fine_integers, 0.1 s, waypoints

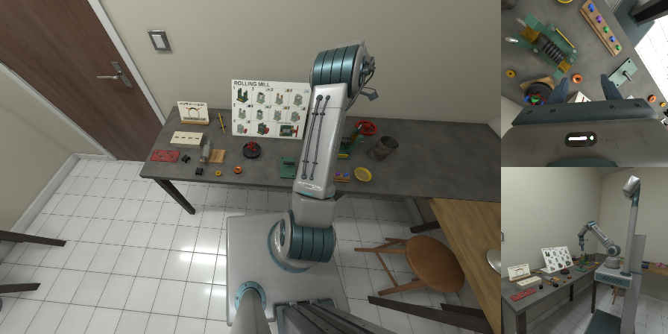R 541 -295 1026, -21 3 -98, -65 74 16, 62. Base. Camera -7 145 1565, 53 -4 -85, -8 -100 0
54109,-29503,102630,10557,-27506,-1545,6186,0,0,0

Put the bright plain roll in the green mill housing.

54273,-25757,101935,12350,-26965,-1690,6186,2,0,2
